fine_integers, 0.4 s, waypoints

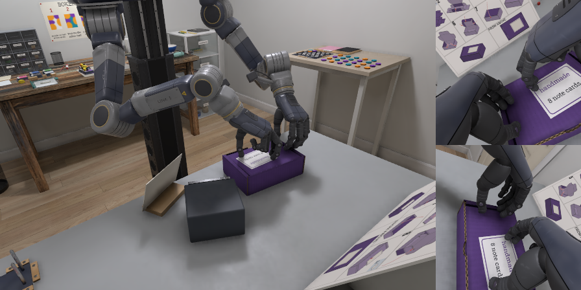R 549 -21 75, 2 2 -100, 68 73 3, 68, tips 18 7 125, 24 88 125, 5 90 126, -10 40 66, -22 39 60. L 555 76 74, 2 -23 -97, -99 15 -5, 29, tips 15 -24 124, 21 -70 125, 4 -67 124, -12 -69 121, -28 -71 109. Base. Camera 1013 -469 473, -71 50 -50, 59 80 -5
54862,-2083,7452,11467,29128,401,6754,1830,657,12480,2366,8780,12539,547,9042,12610,-980,4031,6598,-2172,3902,5965,55528,7581,7367,19421,-22732,2798,2911,1492,-2435,12388,2120,-6950,12528,390,-6742,12446,-1225,-6942,12143,-2784,-7138,10943,0,0,0

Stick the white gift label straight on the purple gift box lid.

54845,-2161,7732,9570,29852,335,6673,1529,557,12480,2363,8799,12538,621,8743,12535,-1015,4036,6624,-2157,3919,5919,55339,7639,5997,19348,-22541,2465,3435,1502,-2427,12387,2118,-6907,12554,290,-7742,12846,-1204,-6940,12183,-2787,-7150,10944,-4,1,1
